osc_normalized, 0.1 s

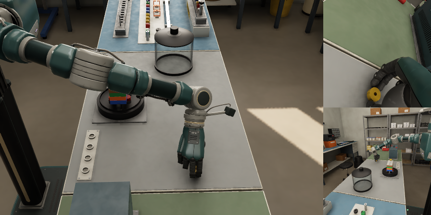R 650 -366 19, 1 -1 -100, -17 -99 0, 26, tips 15 26 124, 24 68 125, 7 66 125, -10 41 66, -21 39 59. Base. Camera 536 -1034 832, 1 76 -65, 100 -2 0

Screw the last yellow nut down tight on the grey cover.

[-0.001, -0.001, -0.003, 0.000, 0.000, 0.000, 0.58, 0.000, 0.009, 0.000, 0.000, -0.012, 0.000, 0.000, -0.009, 0.000, 0.000, 0.000, 0.000, 0.000, 0.000, 0.000, 0.000, 0.000, 0.000]
